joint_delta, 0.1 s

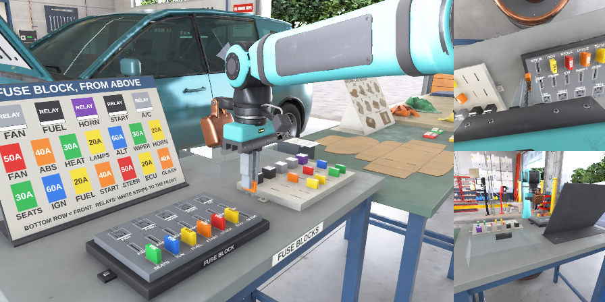R joints 28 -17 116 0 81 -17, 434 -199 98, 0 -1 -100, 18 98 -1, 8. Camera 123 389 354, 51 -81 -28, -85 -53 1

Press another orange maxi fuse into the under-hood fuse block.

R473490528504484527492
